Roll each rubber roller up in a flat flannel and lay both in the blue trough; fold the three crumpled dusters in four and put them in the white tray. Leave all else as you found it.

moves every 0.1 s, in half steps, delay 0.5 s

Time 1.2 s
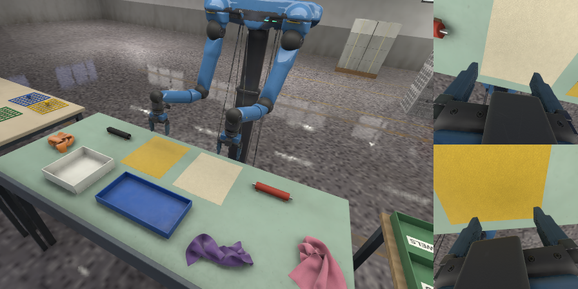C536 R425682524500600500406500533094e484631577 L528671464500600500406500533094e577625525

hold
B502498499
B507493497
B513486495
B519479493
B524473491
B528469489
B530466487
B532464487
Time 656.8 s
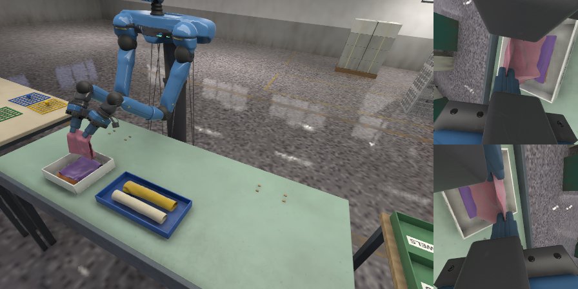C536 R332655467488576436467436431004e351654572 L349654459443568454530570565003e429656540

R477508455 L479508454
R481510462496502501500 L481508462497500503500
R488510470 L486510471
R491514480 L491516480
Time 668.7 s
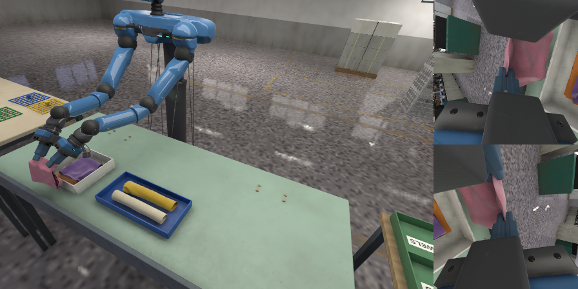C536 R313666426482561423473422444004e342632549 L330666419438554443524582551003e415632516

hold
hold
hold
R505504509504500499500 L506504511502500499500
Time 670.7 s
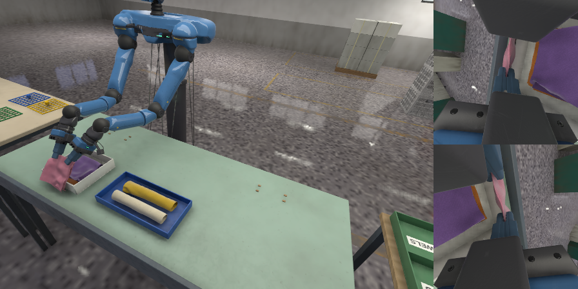C536 R320676443485571431469430435004e347645561 L338676435441563449528575560003e422646528

R507512515 L505514515
R504506507 L503506510
hold
L500500500501502497500
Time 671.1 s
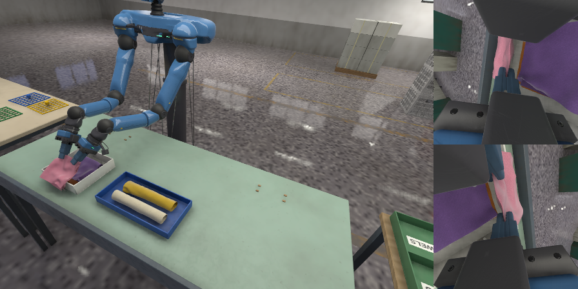C536 R323681449486573433468432433004e348649566 L341681441442565451528573562003e425650532

hold
L500498500500500500500
hold
hold
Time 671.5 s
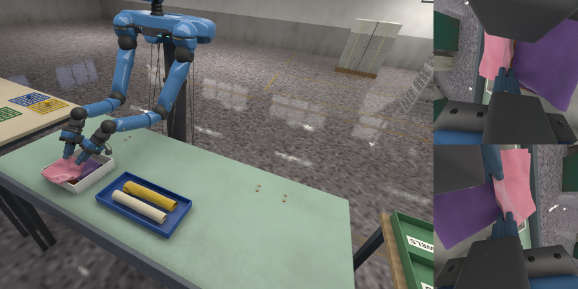C536 R324684452487574434468434432004e349650568 L342683444442565451528572563003e426652535

hold
L500500500
R502504506 L503504503
R506510513502500499500 L506508513502500499500
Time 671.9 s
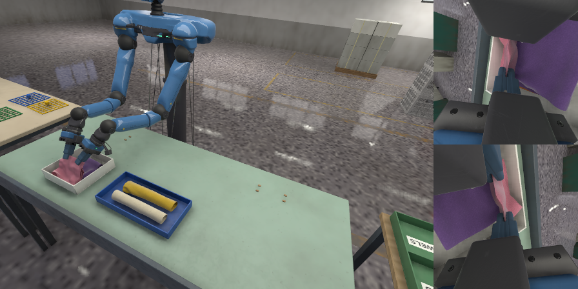C536 R324684451487574434468434432004e349650568 L342683444442566452529572563003e426652534

R509514520 L509514520
R511516526504500499500 L510518524504500499500
R512518525 L512518525
R512518523503500497500 L512518525504500499500
R511516522 L509516522
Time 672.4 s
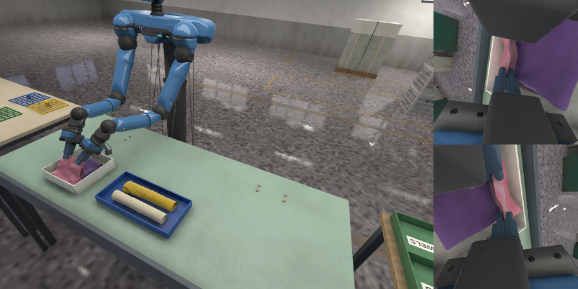C536 R324684452487574434468434432004e349651568 L342684444442566452529572563003e426652535

R509516520504500499500 L508514518503500497500
R507514516504500499500 L509514516
R507514516 L509514516504500499500
R507512516504500499500 L507512516
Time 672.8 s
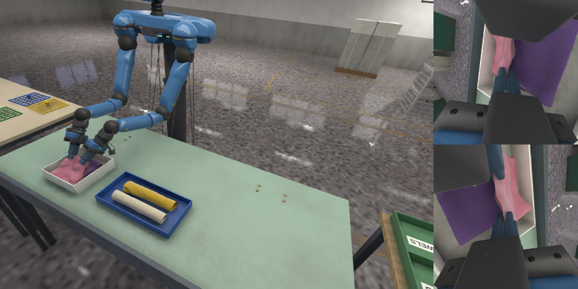C536 R326687456487575435468435431004e350653572 L344687448443567453530570565003e429655538

R507510515 L507510515502500499500
R508508512501500497500 L506510513504500499500
R506506513501500497500 L506506513
R506504511504500499500 L506504513501500497500
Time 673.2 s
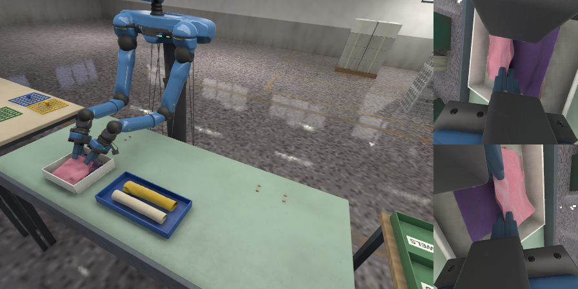C536 R329691461488577437467438429004e351655576 L347691453444569455531568566003e431657541

R505504509 L504504511501500497500
R504502507 L502502506502500499500
hold
hold
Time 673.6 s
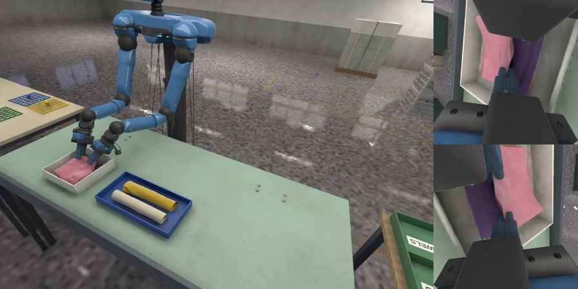C536 R330694464489578439466439428004e352657578 L348693457444570456531567568003e432658543

hold
hold
hold
R500500500
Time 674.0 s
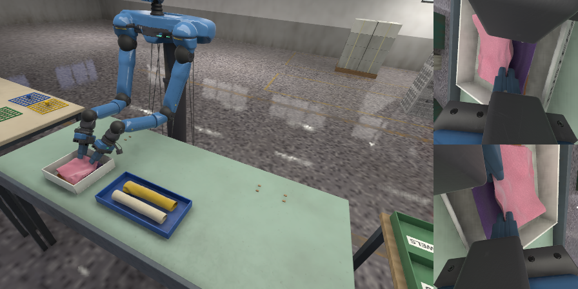C536 R331695466490579440466440427004e352658580 L349694459445571457532566569003e433659545

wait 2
R500498500500500500510 L501498502500500500510
R500496500500500500518 L501496502500500500519
R501494502 L501494502
R501494502500500500519 L501494504500500500521
R501496504 L501496504
R501494504 L501496502502500499505
L501494502
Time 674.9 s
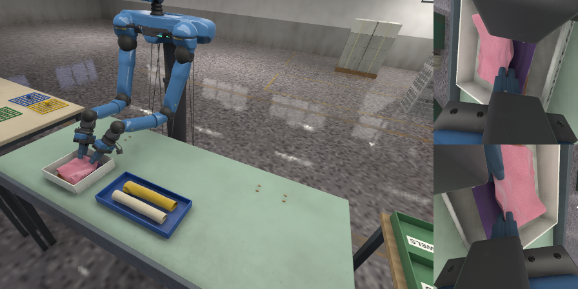C536 R331695466490579440466440427004e352658580 L349694459445571457531566569003e433659545

R501494502 L501494504
R501494504 L501494504
R504492505 L504492505
R505490509 L505488509
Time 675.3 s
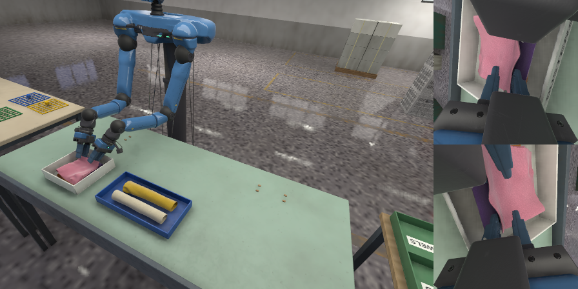C536 R331694467490579440466440427025e352658580 L349693459445571457531566569024e433659545

R506484513502500499500 L506486513
R507478516 L507478515
R508474518 L508474518
R507472516502500499500 L508472518502500499500
